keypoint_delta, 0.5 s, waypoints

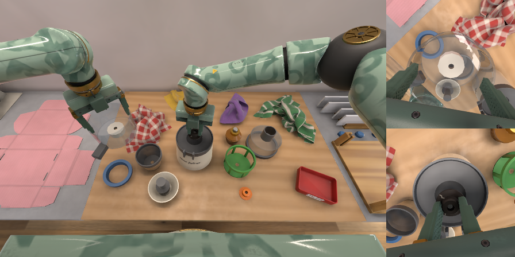R 6 486 336, -1 100 0, 98 1 -19, 27. L -246 389 311, 0 100 0, 79 0 61, 100. Base. Head 0 54. Camera 662, 0 81 58, 100 0 0

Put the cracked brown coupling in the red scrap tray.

R566477479529501496476500503 L500499500504500502497500496 B500500500
